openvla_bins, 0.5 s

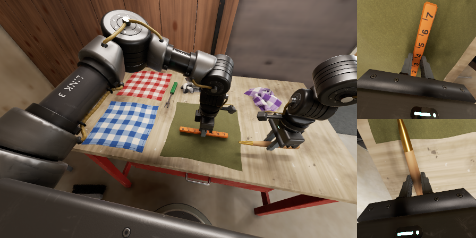R 343 95 511, 0 64 77, 8 -77 63, 22. L 109 53 589, 0 64 77, -17 76 -63, 21. Base. Camera 1339, 0 -64 -77

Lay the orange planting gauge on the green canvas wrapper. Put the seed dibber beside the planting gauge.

126 128 128 128 138 140 32 129 134 134 128 128 128 28 128 128 128
